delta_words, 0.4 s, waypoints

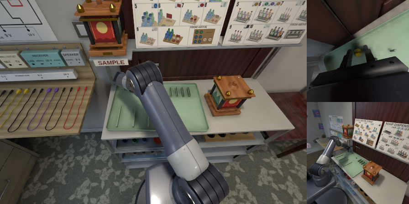R -149 668 672, 13 81 57, 98 1 -22, 37. Base. Camera 691, 0 78 62, 100 0 0

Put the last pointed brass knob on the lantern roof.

R right 0 tipaway 0 close 37 B500500500
